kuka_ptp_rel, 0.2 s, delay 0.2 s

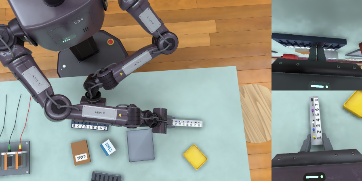R joints 81 -4 -109 55 -29 0 -86, 620 198 20, 35 56 -75, 85 -53 0, 30. L joints 55 21 -90 110 -30 -62 -83, 432 -117 22, 59 -39 -71, 56 83 0, 2. Torso joints 732. Base. Camera 585 13 1332, -14 8 -99, 48 87 1

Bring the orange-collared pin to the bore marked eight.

R: GRIP(1.3)
L: PTP_REL {A1 -0.92, A2 -0.28, A3 2.34, A4 0.62, A5 -2.91, A6 -0.97, A7 1.00}
L: GRIP(0.4)
